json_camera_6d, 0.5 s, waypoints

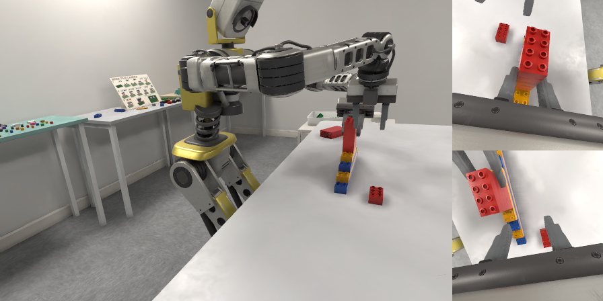R 394 -73 757, 20 84 51, 86 10 -50, 54. L 396 -61 871, -34 84 -42, -86 -10 49, 31. Base. Camera 373, -7 -95 -31
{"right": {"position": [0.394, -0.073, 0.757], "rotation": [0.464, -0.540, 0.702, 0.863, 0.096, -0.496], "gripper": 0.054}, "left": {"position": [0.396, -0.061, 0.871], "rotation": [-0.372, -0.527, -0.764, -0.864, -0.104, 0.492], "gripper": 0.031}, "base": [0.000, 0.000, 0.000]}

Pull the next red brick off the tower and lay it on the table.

{"right": {"position": [0.377, -0.110, 0.821], "rotation": [0.455, -0.543, 0.706, 0.870, 0.100, -0.483], "gripper": 0.054}, "left": {"position": [0.396, -0.060, 0.871], "rotation": [-0.367, -0.523, -0.769, -0.869, -0.101, 0.484], "gripper": 0.000}, "base": [0.000, 0.000, 0.000]}
